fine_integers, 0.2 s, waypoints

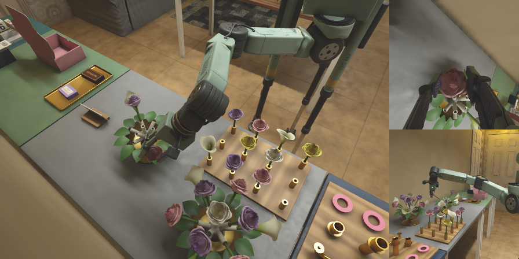R 817 -419 194, 21 -57 -79, 12 -79 60, 45. Base. Camera 1098 -185 737, -57 -22 -79, -32 95 -3
81651,-41853,19353,24907,2363,2220,4462,0,0,0

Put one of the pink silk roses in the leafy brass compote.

80909,-42514,18620,24914,2363,2218,4275,-1,-1,0
